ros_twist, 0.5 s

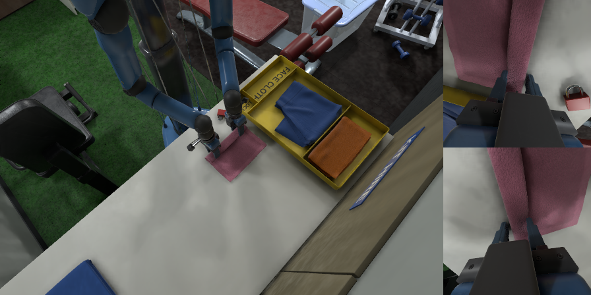R 364 -142 18, 19 -1 -98, 98 -1 19, 40. L 364 21 18, 18 -3 -98, -98 0 -18, 41. Base. Camera 783 -437 1206, -31 26 -91, 70 71 -4

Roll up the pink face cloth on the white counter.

right_twist: {linear: {x: -0.004, y: 0.000, z: 0.023}, angular: {x: 0.01, y: -0.03, z: 0.00}}
right_gripper: {position: 0.040}
left_twist: {linear: {x: -0.004, y: -0.001, z: 0.024}, angular: {x: 0.00, y: -0.03, z: 0.00}}
left_gripper: {position: 0.041}
cmd_vel: {linear: {x: 0.000, y: 0.000}, angular: {z: 0.000}}
